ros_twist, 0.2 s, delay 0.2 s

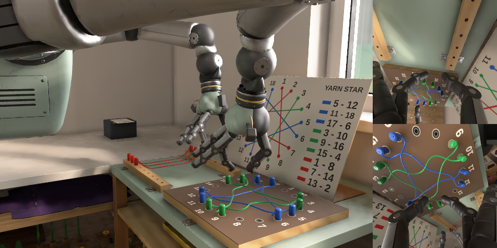R 481 -93 97, 4 26 -96, -92 38 6, 24, tips 0 -22 145, 23 101 131, 0 20 146, -23 101 131. L 525 116 96, -3 -27 -96, 98 16 -8, 24, tips 0 22 145, 23 -103 129, 0 -20 147, -23 -103 129. Base. Camera 98 -721 313, 37 91 -17, 93 -37 0

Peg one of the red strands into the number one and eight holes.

right_twist: {linear: {x: -0.123, y: 0.202, z: -0.002}, angular: {x: 0.02, y: -0.03, z: -0.16}}
right_gripper: {position: 0.024}
right_thumb: {thumb_x: 0.000, thumb_y: 0.000, thumb_z: 0.000}
right_index: {index_x: 0.000, index_y: 0.000, index_z: 0.000}
right_middle: {middle_x: 0.000, middle_y: 0.000, middle_z: 0.000}
right_ring: {ring_x: 0.000, ring_y: 0.006, ring_z: -0.006}
left_twist: {linear: {x: 0.038, y: 0.133, z: -0.004}, angular: {x: -0.02, y: 0.00, z: -0.46}}
left_gripper: {position: 0.024}
left_thumb: {thumb_x: 0.000, thumb_y: 0.000, thumb_z: 0.000}
left_index: {index_x: 0.000, index_y: 0.000, index_z: 0.000}
left_middle: {middle_x: 0.000, middle_y: 0.000, middle_z: 0.000}
left_ring: {ring_x: 0.000, ring_y: 0.000, ring_z: 0.000}
cmd_vel: {linear: {x: 0.000, y: 0.000}, angular: {z: 0.00}}
